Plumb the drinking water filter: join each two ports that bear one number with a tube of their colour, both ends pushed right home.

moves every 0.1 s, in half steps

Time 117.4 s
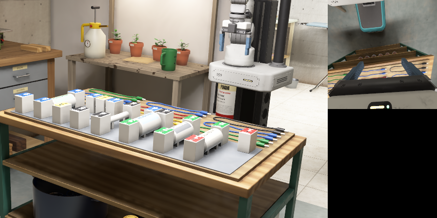C516 R577574752500600500580500440110e596463827

hold
B503500499
B509500498
B518500496
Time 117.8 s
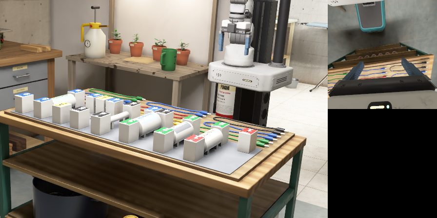C516 R576574750500600500580500440110e595463825

B527500493
B534500489
B540499486
B545499484
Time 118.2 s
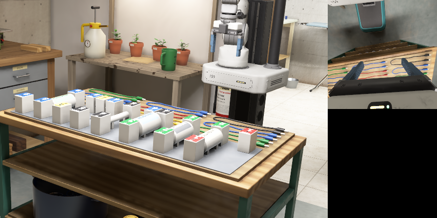C516 R565574738500600500579500439110e586463814

B549499483
B550499483
B549499483
B546498484
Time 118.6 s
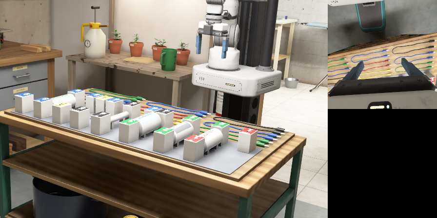C516 R548574723500600500577500436110e572463798

B542498486
B535498489
B528497493
B520497497
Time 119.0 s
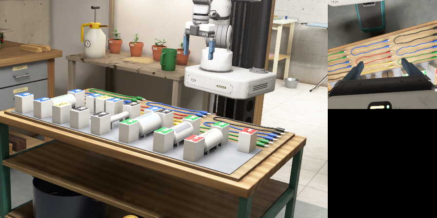C516 R536574713500600501574500433110e562463787

B511496502
hold
hold
hold
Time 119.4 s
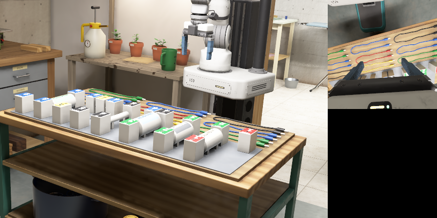C516 R535574712500600500574500433110e560463785

hold
hold
hold
hold
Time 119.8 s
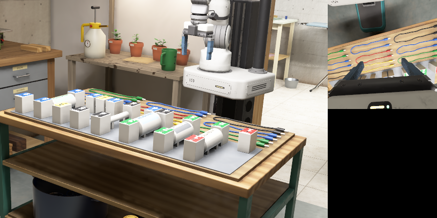C516 R535574712500600500574500433110e560463785

hold
R500502500 B500500500
R500510500e500512500
R500526500e500528500
R500542500e499540498
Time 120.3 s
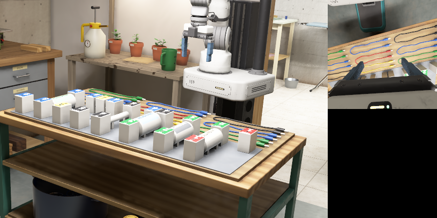C516 R535576712500600500574500433110e560466785

R500552500e498544494
R500552500e499544496
R500546500e500544500
R500540500e501544502
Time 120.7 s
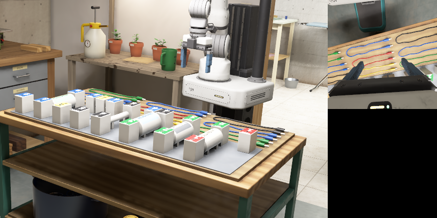C516 R535588712500600501574500433110e559475784

R500532500e502542506
R500518500e502530508
hold
hold
